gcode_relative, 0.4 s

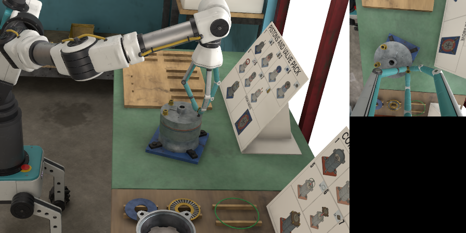R 661 -494 141, -1 0 -100, 88 -47 0, 9, tips 0 -10 199, 10 6 199, -10 5 200. Base. Camera 353 -1747 908, 16 83 -53, 99 -13 9

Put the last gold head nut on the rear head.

G91 G1 X0.6 Y0.2 Z-7.0 A0.0 B0.0 C0.0 S0.0
